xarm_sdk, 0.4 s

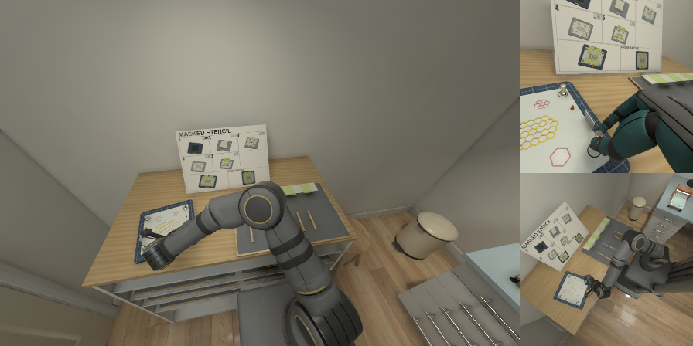R 406 370 49, 38 38 -85, 71 -71 0, 1, tips 13 29 104, 13 50 106, 5 37 56. Base. Camera 21 146 659, 73 -13 -68, -17 -99 0
arm.set_servo_cartesian([405.7, 370.0, 49.0, 179.9, -32.2, 45.1])
arm.set_gripper_position(13)
arm.move_thumb(12.6, 29.3, 104.2)
arm.move_index(13.5, 49.8, 105.6)
arm.move_middle(5.5, 36.5, 56.5)
base.move(0.0, 0.0, 0.0)

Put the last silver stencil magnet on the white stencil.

arm.set_servo_cartesian([405.5, 369.1, 35.4, 179.9, -32.2, 45.1])
arm.set_gripper_position(0)
arm.move_thumb(13.3, 33.6, 103.1)
arm.move_index(14.0, 44.4, 103.5)
arm.move_middle(5.5, 36.5, 56.3)
base.move(0.1, 0.2, 0.0)
